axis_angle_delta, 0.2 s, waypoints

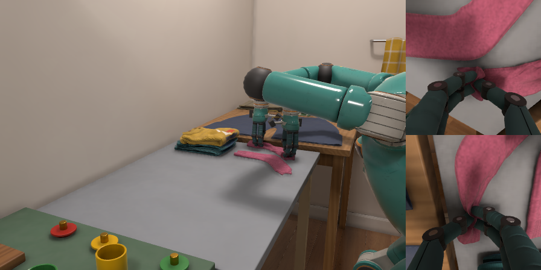R 566 -147 22, 1 0 -100, -9 100 0, 0, tips 0 -7 145, 12 5 146, -12 6 146. L 422 -79 21, 1 2 -100, 66 -75 -1, 0, tips 0 9 145, 12 -3 146, -12 -3 146. Base. Camera 16 1133 425, 52 -81 -26, -84 -54 -1

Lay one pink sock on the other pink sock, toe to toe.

right position: 0.0 0.2 1.3; gripper: 0.0; thumb: 0.0 2.9 -1.8; index: 0.0 -2.2 -1.2; middle: 0.0 -2.3 -1.2
left position: -0.1 0.1 1.3; thumb: 0.0 -2.9 -1.8; index: 0.0 2.2 -1.3; middle: 0.0 2.1 -1.2
